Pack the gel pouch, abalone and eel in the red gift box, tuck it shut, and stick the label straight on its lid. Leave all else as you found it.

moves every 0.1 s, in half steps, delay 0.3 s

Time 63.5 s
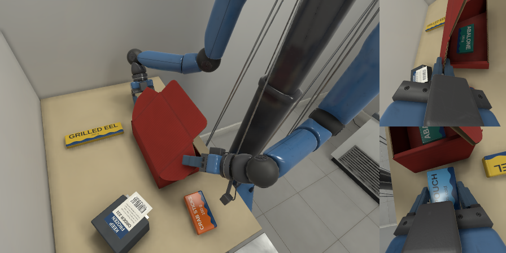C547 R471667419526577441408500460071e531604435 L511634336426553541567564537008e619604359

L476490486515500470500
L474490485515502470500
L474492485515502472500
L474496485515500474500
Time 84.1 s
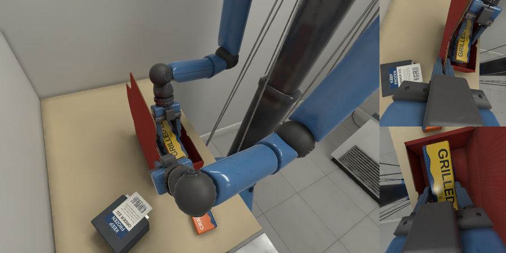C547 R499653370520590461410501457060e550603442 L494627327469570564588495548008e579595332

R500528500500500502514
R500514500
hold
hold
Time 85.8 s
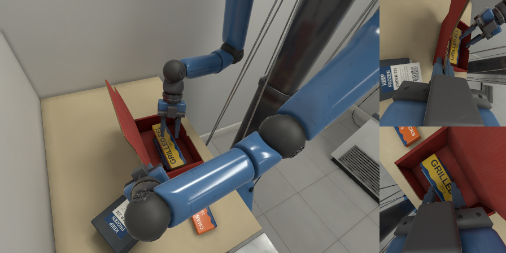C547 R498648370498590457400498499040e556601450 L486629323489566574582464545008e560581322

L502504500
L508502503497500506500
R500500500 L515498507494500513540
L527496511490500525540
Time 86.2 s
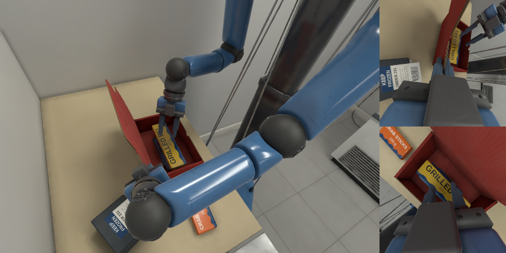C547 R496645369493590457401500517040e556601451 L486629323488567574582465545008e560581322

L534496516486500534540
L537496519484500536540
L535496518484500536540
L526500513487500528535
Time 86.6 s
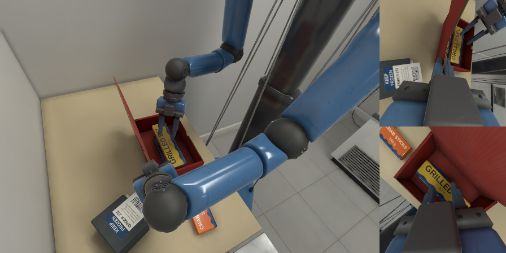C547 R496646369493590457401500517040e556601451 L490628324479569569586479547013e567588326

L517502505493500519500
L515498486
L518494465500500502492
L529490438
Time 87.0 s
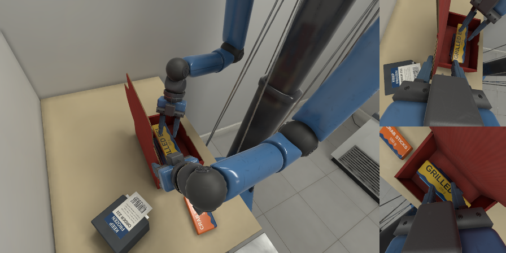C547 R496645369493590457401500516040e556601451 L497628328462570561588506548049e585598336

L539484417500496500500
L543472406500482500500
L543462404500466500500
L542456410500456500500
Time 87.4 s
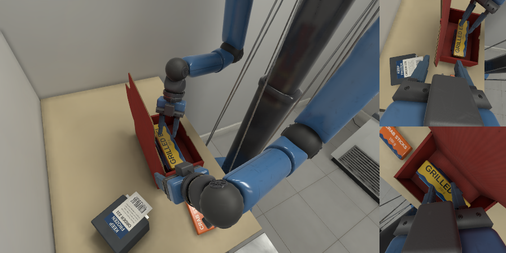C547 R496646369493590457401500516040e556601451 L502626318461569561587507548057e586598333

L539456418500454500500
L530466434500464500500
L518478454500476500500
L508490479500486500500
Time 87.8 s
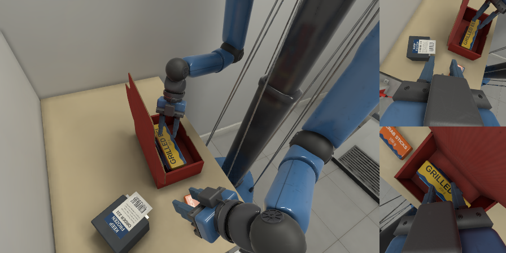C547 R496646369493590457401500516040e556601451 L511617297446569548571507570041e590598329

L501498494
hold
hold
hold
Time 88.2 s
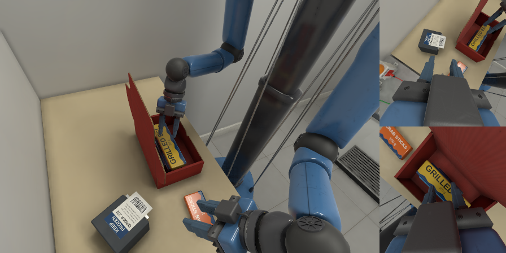C547 R496646369493590457401500517040e556601451 L515613289439569539559507581041e594599328

hold
B497498497
B486495489
B472491479
R503498509498500500500 B459487470
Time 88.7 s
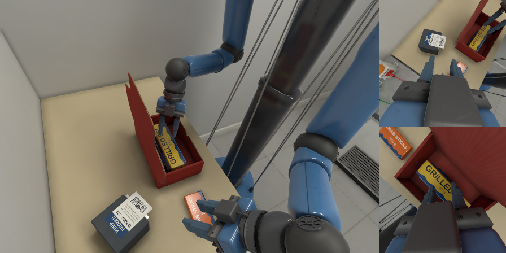C547 R496646369493590457401500517040e556601451 L515613289439569539559507580041e594599328

B451484465
B448484463
R505496507 L505494507 B452486466
B461488471
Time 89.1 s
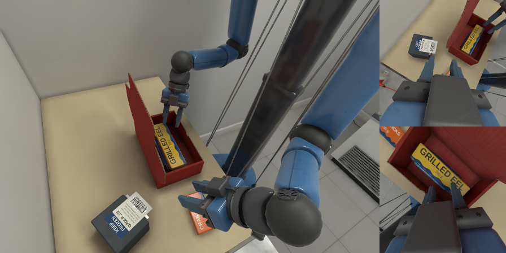C547 R501646391490590458403501525040e568601469 L513614310443569544566507575041e595599343

B474492480
B489497491
hold
hold
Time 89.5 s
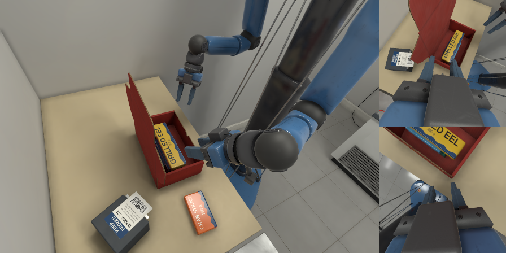C547 R511645416485590458406500533040e582601484 L516612334446569548572508569041e599599357

hold
hold
hold
hold
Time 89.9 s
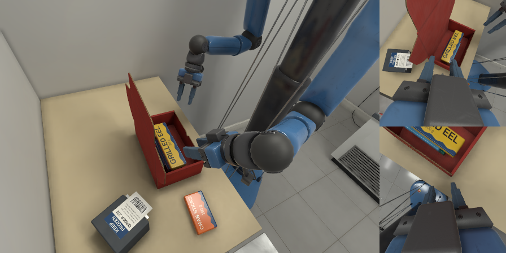C547 R510646415486590459406500534040e584601486 L514614333447569549572507569041e600599359

hold
hold
hold
R476494498500494500500 L492504478500502498500
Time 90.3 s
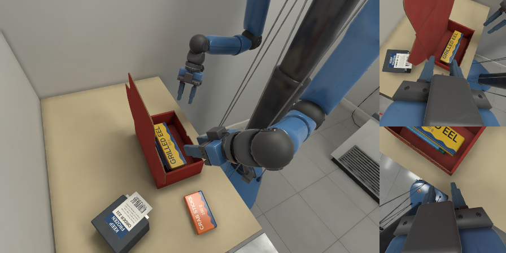C547 R511645417485590459406500534040e584601487 L515613335447569549572507569041e600599359

R452486500498484498500 L484504456500504496500
R420476498496476498500 L474510428498508492500
R396470496496468498500 L462518410496510490500
R386468496496464496500 L452530420492516484500
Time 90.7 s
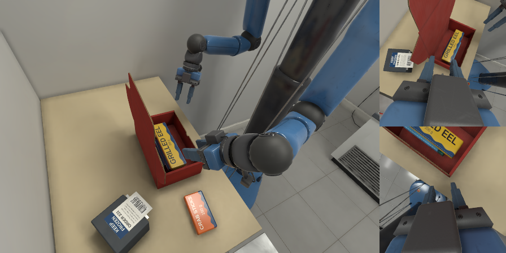C547 R508645416487590458405500530040e583601485 L514614331448569550573506568041e599598358

R386468496496464496500 L448542444488524480500
R386466498494462498500 L456540474488526482500
R386464502492460498500 L470530496488522486500
R390458496490456498500 L486516506492512492500
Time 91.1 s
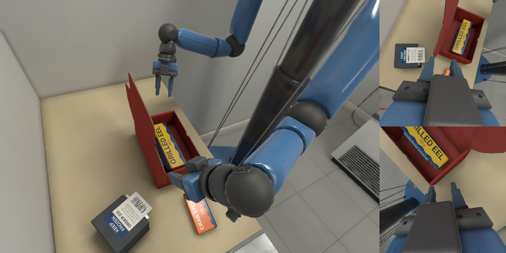C547 R485638416500588453400504506040e562604471 L505619314460576552580502559041e586587343

R396454484490454500500 L498504506496504496500
R424460470490460502500
R460470460490468500500
R486482470494480500500
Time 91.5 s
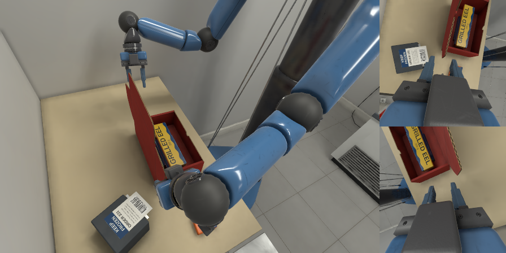C547 R460630415518585450404505474040e530597463 L499625313474582552588497548041e574576337

R496492488498492500500 L502498498
hold
hold
R502500504
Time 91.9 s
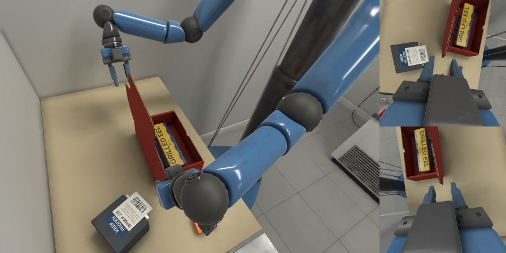C547 R452625408529582450411503454040e512586458 L500625312475582551588497548041e573576337

hold
R504502494 L498502506
R512502484 L492502518
R520504472500502502500 L486504532
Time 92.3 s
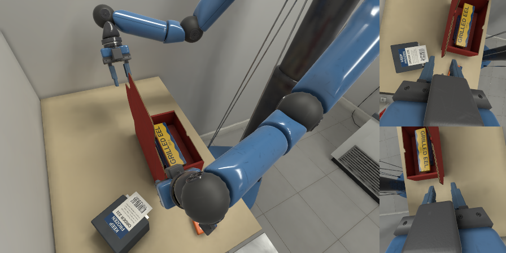C547 R452624409529582450411503454040e512586458 L500624313475582551588497548041e573576337

R524506462 L480506546
R526508458500500500468 L476506548500500502468
R522508462 L478508542
R516506474500504502500 L486506530500496500500
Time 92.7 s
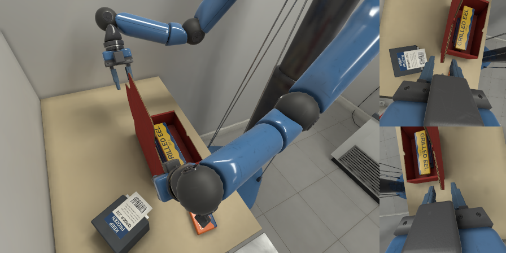C547 R455625404528582450411502455040e514588457 L497626318475582551588497548041e573578339

R514502488500514504500 L498504518498486502500
R518502500500528506500 L510502512496474506500
R526502506498544510500 L522502516492458508497
R532504508498556512500 L528504520490446508500
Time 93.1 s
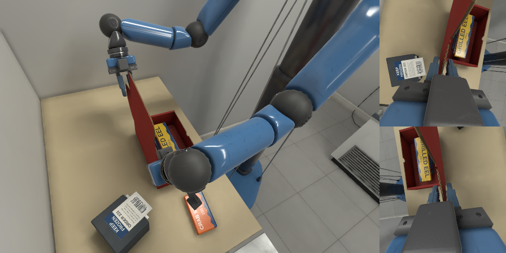C547 R459627397526582449410501457015e517589454 L493627326473582550586498550015e573580344

R536504508498564512500 L528506524490440510500
R534504508498566512500 L526506524492438510500
R532504504496566510500 L520506526496436508500
R530506500492566506500 L516508526500436508500
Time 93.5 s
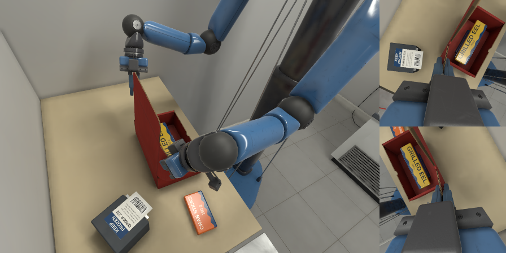C547 R464628399500583444401494491008e533598460 L498628328454583532565506576007e586592354

R530508496490566504500 L516510526502436510500
R530510496490566504500 L514512528504438510500
R530510496488566502500 L514514528508438510500
R530512494484566502500 L512516528510438510500
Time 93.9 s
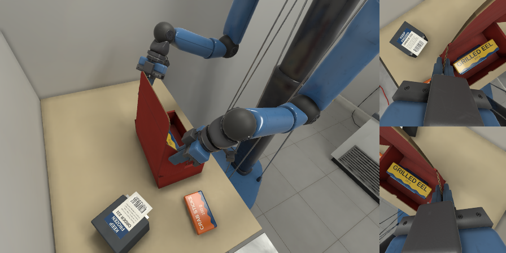C547 R471629400468580450409489541008e554603467 L503629333439579504521511597007e603601369

R528514492480564502500 L512518528512440514500
R528522496476556508500 L516526526508450524500
R532536504472536526500 L526540522494470538500
R532542512474518538500 L530548518484488544500
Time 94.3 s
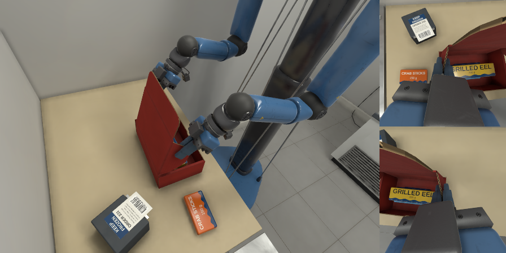C547 R477631399444575464441494580008e565604473 L506631339437574478472505596007e615604378

R526534510480506534500 L524540514486498536500
R514526504486500526500 L514532508488502524500
R506524502490498522500 L506528502488502518500
R506524504492498522500 L506528500490500518500
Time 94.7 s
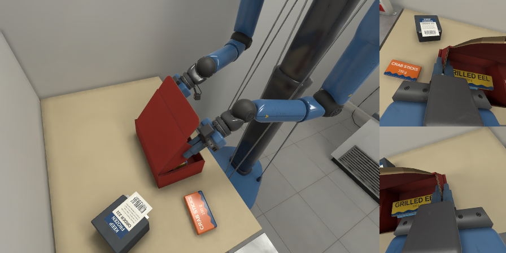C547 R484638400423555467461502592008e573603485 L512638343424552461453498588007e632604384

R508522504492498520500 L508526502490500518521
R508518504492500516500 L508520504492502514500
R506514504494500514500 L506516504494502510500
R506512504494500512500 L506514504494500510500
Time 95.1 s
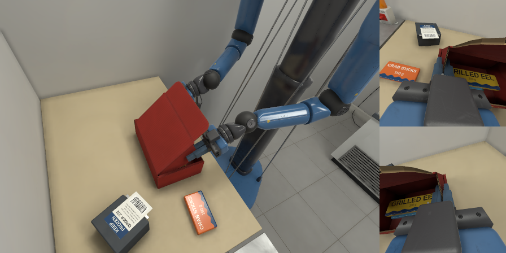C547 R487643401416537462459502591008e575602491 L514642344416535458454498589007e638602385

R506512504496500510500 L506512504496502510500
R506506502498500506500 L502508504498502506500
L506502504
L520494510
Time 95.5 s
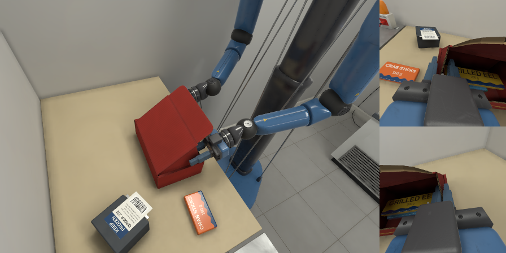C547 R488646402412526460459502591008e574601492 L515646345413526457456499590028e639602385

R500500502 L538488520
L556480534506500498500
L562474544514498498500
L544472548522494496500
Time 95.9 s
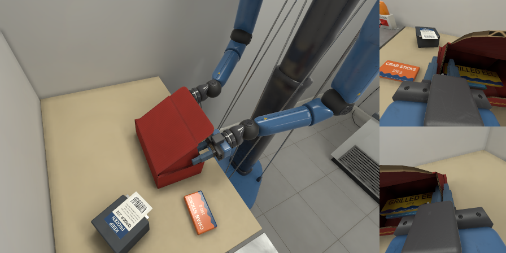C547 R488646402412524459458501591007e574601492 L520645347413524458456499590028e644601385

L522472546530492494500
L510474550540492492500
L506472554546494488500
L508470556550498484500
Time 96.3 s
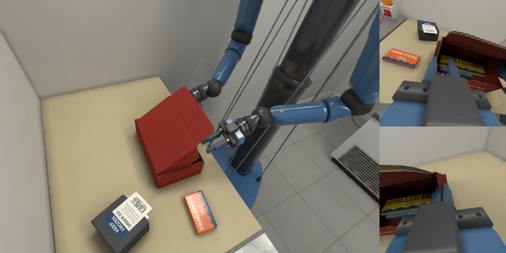C547 R489646402412525459458501591008e574601492 L530639357415534459452486587028e656597381

L508466558552500480500
L504462558554502478500
L496460554556506480500
L488456548560510480500
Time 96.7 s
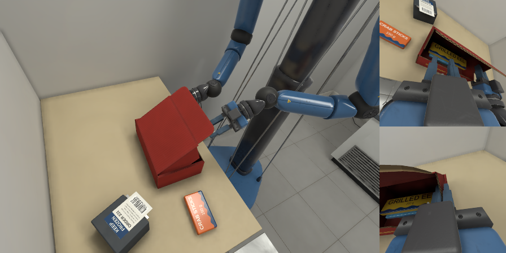C547 R489646402412525459458501591007e574601492 L532634368421553471447464577028e658597378

L478452540562512480500
L470448530562516482500
L466454520558518484500
L470488508544514488500
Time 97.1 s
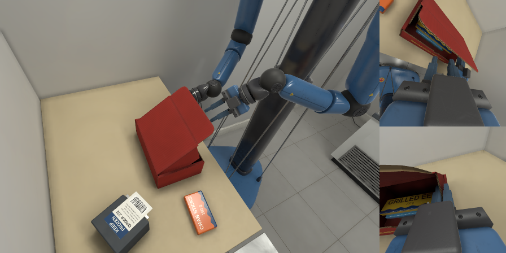C547 R489646402412525459458501591007e574601492 L531624379430571502444443560028e651599382

L478522502528508492500
L488534500514502494500
L496528498504500498500
L498518498
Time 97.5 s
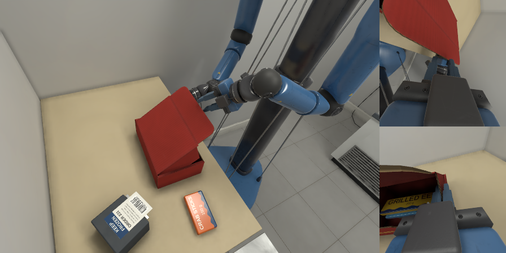C547 R489646402412525459458501591008e574601492 L524619384440571537443430542028e633603384

hold
L496504496
hold
hold
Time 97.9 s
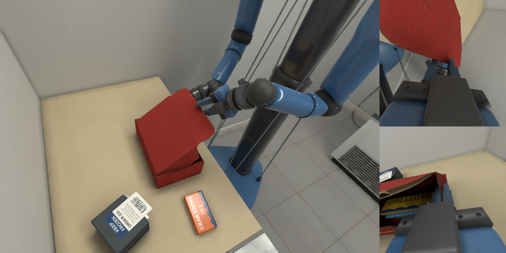C547 R489646402412525459458501591007e574601492 L524623384441570541442429540029e631604384

hold
hold
R500498500
hold
hold
R500498500500500500513
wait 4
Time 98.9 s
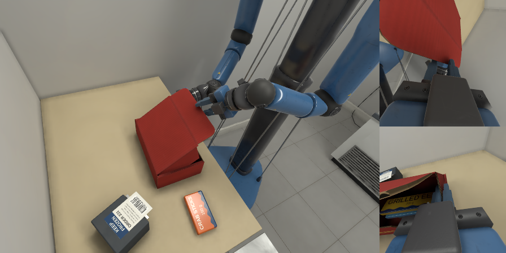C547 R489646402412525460458501591007e574601492 L524623384441570541443429540029e631604384

hold
R504500502
R522494510
R546486520500498498500
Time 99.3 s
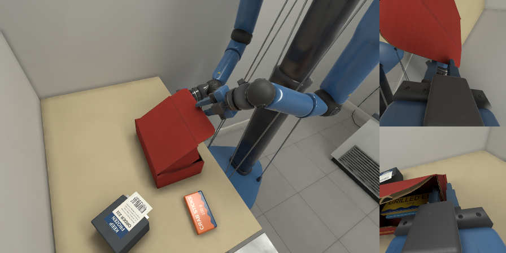C547 R489646402412525459458501591021e574601492 L524623384441570541442429540028e631604384

R572468528498494490500
R588452532498488482500
R582442526502482472500
R566436514504480464540
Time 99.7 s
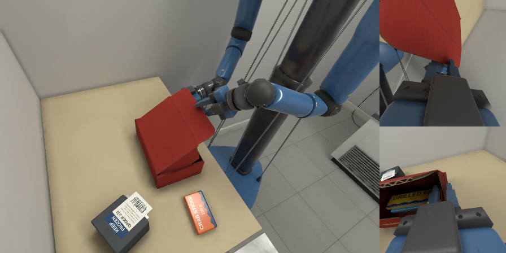C547 R496644405413526459457502590021e574600497 L524624383442570541442429540029e631604384

R546436500504480464540
R524440490504484468540
R498442476504488470540
R474448462502490470540 L502506500
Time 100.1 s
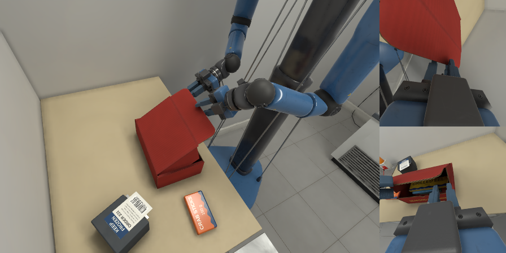C547 R513631410427545449448512585021e575592515 L524624384441570540442429540028e631604384

R454464444502486470540 L508518502
R440482428502480470540 L518534506500502498500
R432508412502470468540 L524554510
R434532406504462468540 L528570512
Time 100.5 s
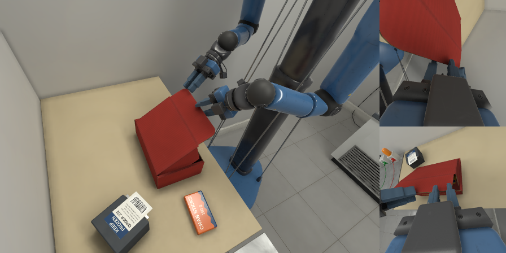C547 R511619405444561444445522580025e583594508 L524624384441570540442429540029e631604384

R438544404504458468533 L526578510
R444548406506456468500 L522578510
R452546412506458472500 L518574508
R460544420506460474500 L514568506
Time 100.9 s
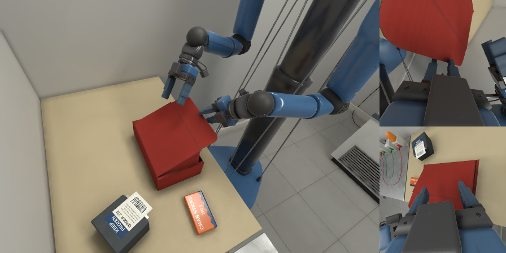C547 R496623385475573436434535566082e570604478 L530637386442571540442429541029e638602386

R470544430506464476500 L508558504
R480544440506468480500 L504546502
R486546448508472482500 L502536500
R494552462508476486500 L500534498
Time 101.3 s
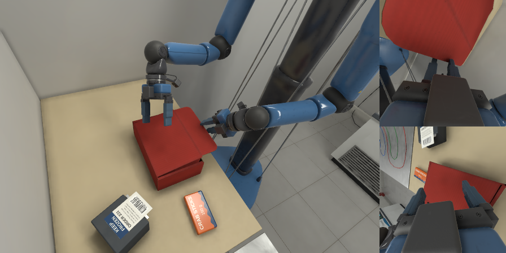C547 R485633367511577437425548545094e543600455 L533653388442571540442429541028e642601388

R500558474506482490500 L498530498
R506552490504490494500 L496504498
R510538500504496498500 L494476496
R510528504 L484458492
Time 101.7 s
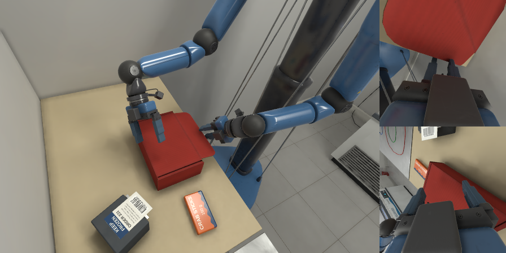C547 R483644356534577445424556532094e525589440 L533661387442570540442429540029e641602387

R510524504 L472452488
L458452482
L448456476
L440462474
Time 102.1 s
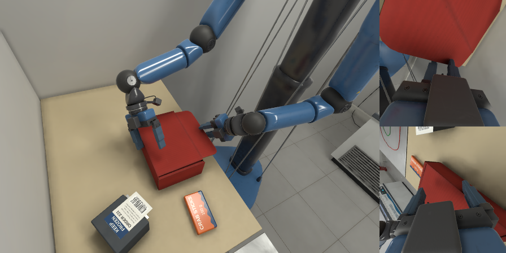C547 R483649355535577447422556530094e521585436 L532656387443571541442430541029e640602387

L438470472
L450486478
L462498484
R512512506502500494500 L468500486
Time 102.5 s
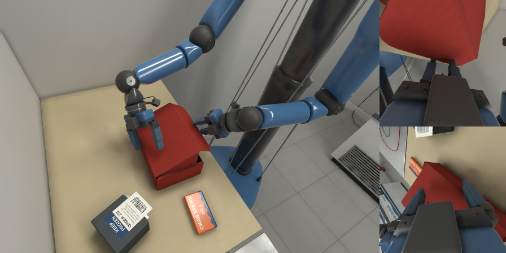C547 R482649355534578447421554529094e521585436 L523647383442570541442429540032e634603385

R512514506500500498500 L476498488
R512518506498502502500 L486498492
R512520506498502504500
R512522506498502504500 L498504498
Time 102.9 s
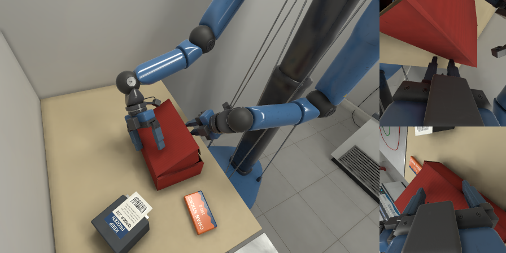C547 R483650355535577447422555529094e522585436 L516647380442571541442429541028e626604383

R512524506498500506500 L500510500
R512526506498500506500 L500510500
R510526506500500506500 L500508500
R508528504500500508500 L502504500
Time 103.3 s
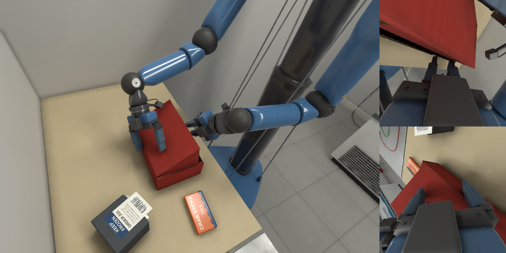C547 R483652355530577444419551527094e524588438 L516648380443571541442430541028e624604382

R508530504500502508500 L504498500
R506534504498502508500 L510492504
R504536502500502510500 L520488508
R504528500500502510500 L528480512
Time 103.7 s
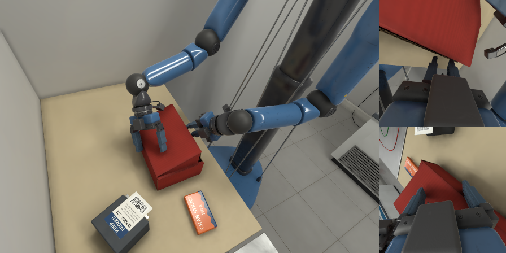C547 R483653355525577441415547525094e527590440 L517650381443571541442430541028e626604383

R504516500498502508500 L530476514
R504510502 L518482508
L506494502
hold
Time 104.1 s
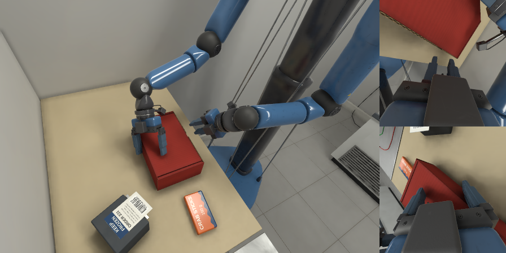C547 R483658355519577439412541524094e530592442 L523646383442571540442430541028e633603385

hold
R500490500 L494484486504496506500
R500470502502500504460 L486472468508490514500
R498448516498492510460 L474480436514480526500
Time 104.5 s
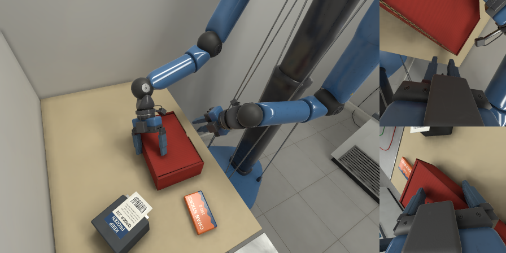C547 R483658355519577439412541524094e530592442 L524645383442571540442429541028e633603385

R500440538496482516460 L462496406520470538500
R498452564494468526460 L456500386520464544500
R500472586492458534460 L456500376518460544500
R500478592492456538474 L456500372516458540500
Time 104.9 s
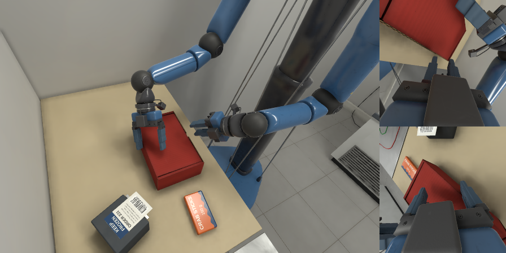C547 R483648359518577439408535518070e533595446 L518642370425554537452416525028e632603387

R500476586492458536500 L455502372512456538500
R500480566494468528500 L456510376510454530500
R502488544498478520500 L454524380510454522500
R502494522500488510500 L450540388508456512500
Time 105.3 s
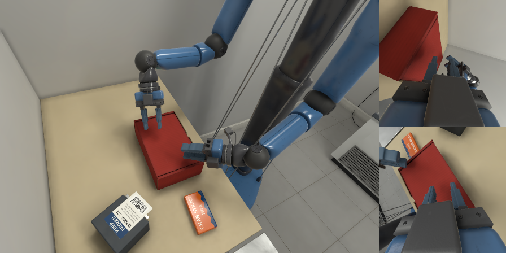C547 R483643376516578440401512490032e539599454 L509641346406527520473404504028e626604384

L452552402508460504500
R498500500 L462546432506470498500
L474534458504480496500
L486518482
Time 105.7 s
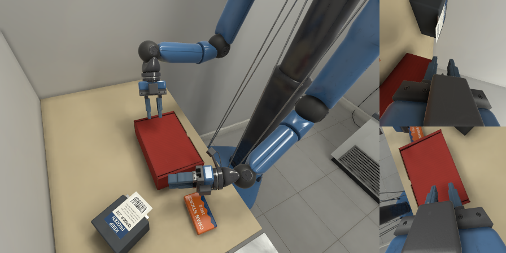C547 R483640384514579441403500476030e543601459 L499648321401512489488401491028e613603374

hold
hold
hold
R500500500
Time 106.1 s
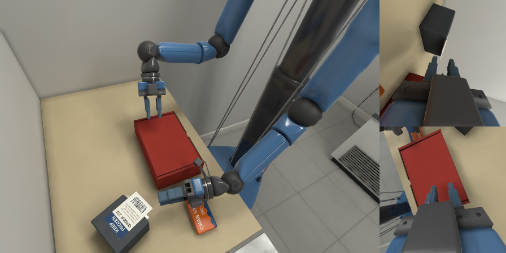C547 R483640384515579441403500476030e543601459 L494654312404514477488401487028e604601367

hold
hold
hold
hold
